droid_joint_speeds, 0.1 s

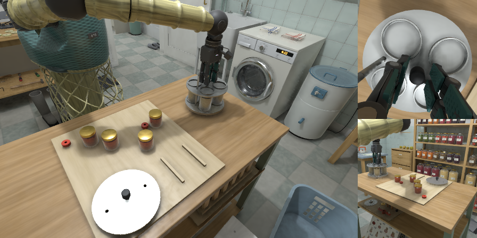R joints 106 11 69 74 110 78 -108, 850 95 145, 0 0 -100, -25 -97 0, 36. Torso joints 631. Base. Camera 1171 -624 565, -41 64 -65, 82 57 3

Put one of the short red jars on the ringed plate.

[0.11, 0.01, 0.07, -0.02, 0.08, 0.13, -0.02, 0.68, 0.000, 0.000, 0.000, 0.00]
